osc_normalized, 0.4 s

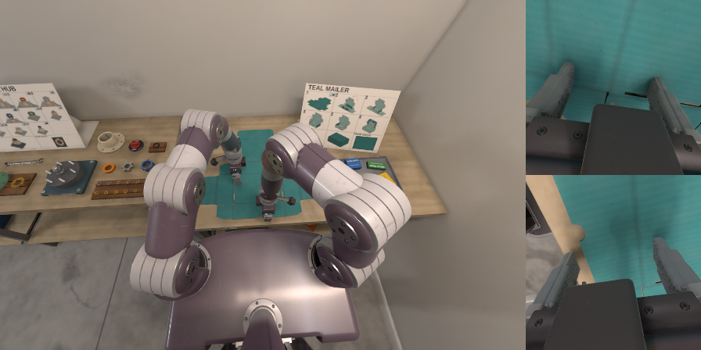R 302 -40 879, 8 2 -100, 100 -2 8, 94. L 492 88 865, 0 0 -100, -100 -2 0, 93. Base. Camera 6 -5 1670, 50 -3 -86, -6 -100 0

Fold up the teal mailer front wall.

[0.000, -0.028, -0.045, -0.005, -0.001, 0.002, -1.00, 0.000, 0.000, 0.000, 0.000, 0.000, 0.000, -1.00, 0.000, 0.000, 0.000]
